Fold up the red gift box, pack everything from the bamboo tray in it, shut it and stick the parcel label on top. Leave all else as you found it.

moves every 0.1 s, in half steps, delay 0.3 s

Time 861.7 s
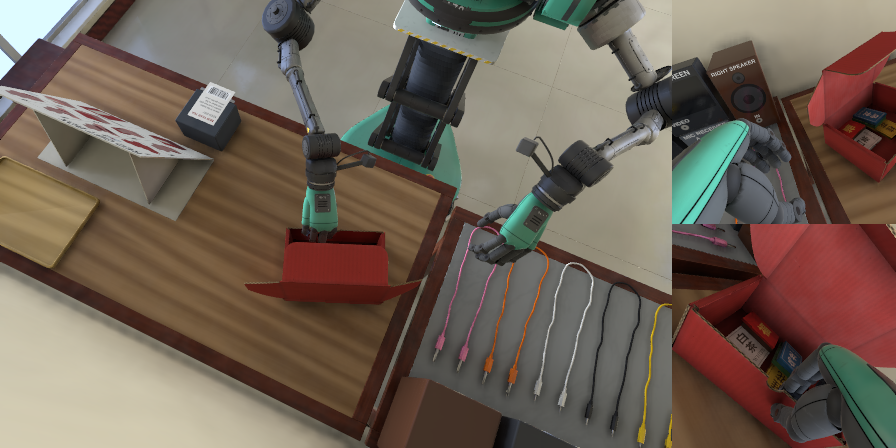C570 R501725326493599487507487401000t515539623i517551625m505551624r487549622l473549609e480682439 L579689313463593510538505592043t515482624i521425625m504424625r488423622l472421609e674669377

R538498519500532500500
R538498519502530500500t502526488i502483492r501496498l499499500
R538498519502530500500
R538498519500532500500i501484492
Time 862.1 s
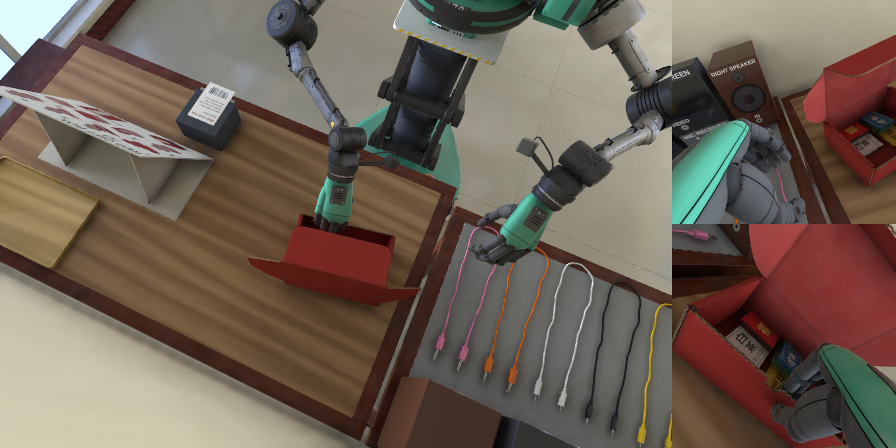C570 R509725331491599488483487402000t515539623i517551625m505551624r487549622l473549609e482685439 L579689313463593510538505593043t515482624i521425625m504424625r488423622l472421609e674669377

R530498515500526502500i498486494
hold
R504498502
Rt500526488i499485493l501499499
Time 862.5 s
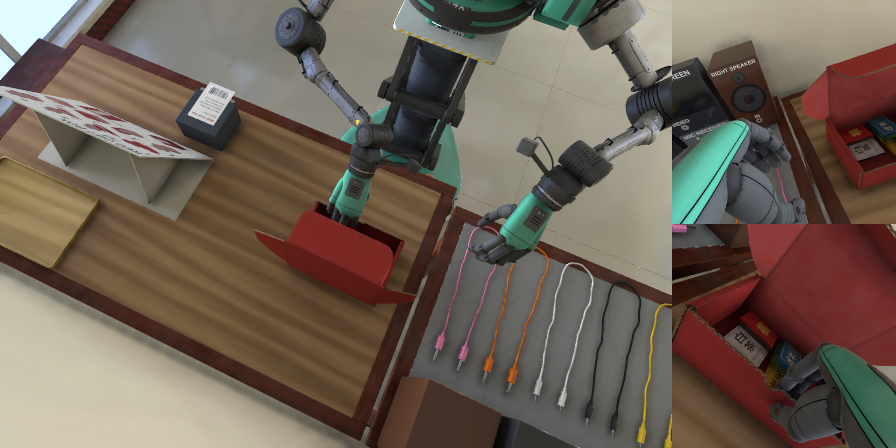C570 R517725335489599491463487408000t516538623i522551625m505550624r488549621l472549609e487688436 L579689313463593510538505592043t515482624i521425625m504424625r488423622l472421609e674669377

hold
Rt500520492i500489495m500496498r500497499 Lt500498500i500503500m500503500r500504500l500503500
Rt500507498i500496499m500499500r500499500l500500501 Lt500495500m500501500
Rt500499500i499501500m500501500r500501500l499501501 Lt501483497i500508499m500504499l500503500
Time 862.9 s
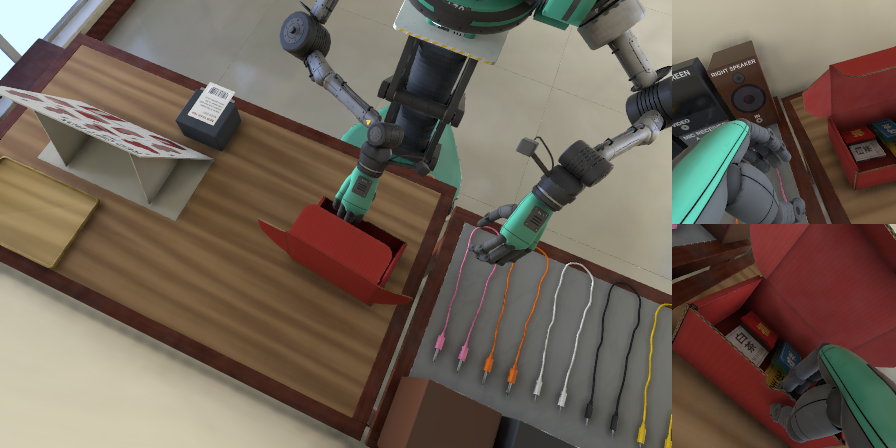C570 R519725336488599492458487410000t516539623i521551625m505551624r488549621l472549609e489689435 L579689313463593510538505592043t515482624i521425625m504424625r488423622l472421609e674669377

R500496500i499501500m500501500r500502500l499502500 Lt500498500i500501500m500501500
R498488502t500499500i499502500m500502500r500502500l499503500 Li500499500m500501500
R490456514498502496500t500499500i500503500m500503500r500503500l500503500 L498498496500502502500
R477424527496502492500t499495500i500507500m500507500r500507500l500507500 L496498492502502504500
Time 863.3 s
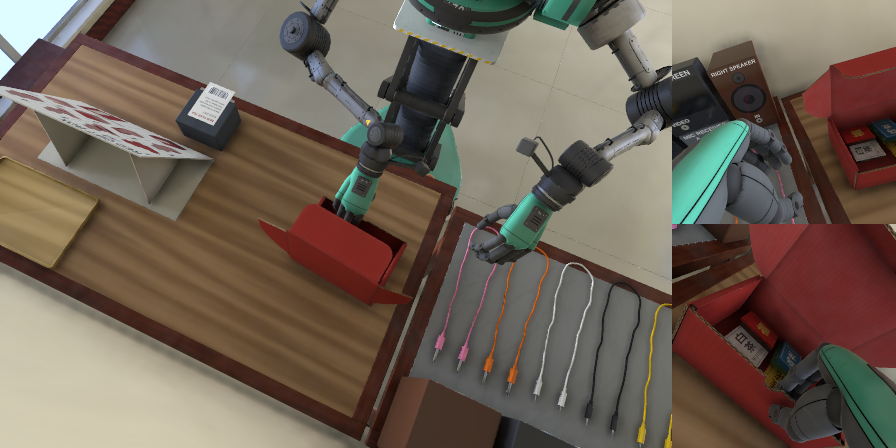C570 R519725336488599492458487410000t516536624i521552626m505551624r487550622l472549610e489689435 L579689313463593510538505592029t516473623i521430625m504427625r488427622l473424609e674669377

R459416535494502484500t499489500i500514500m500513501r500513500l500519500e449480535 L490498482504502508500
R443430539491504478500t499485500i500517500m500515501r500517500l500520500e443482551 L485498472504502510500t500501500
R427448542489506470500t500489500m500513501r500512500l501516500 L479498463506504514500
R419458542487506466500t500495500m500508500r500510500l501508499 L477498455508504516500
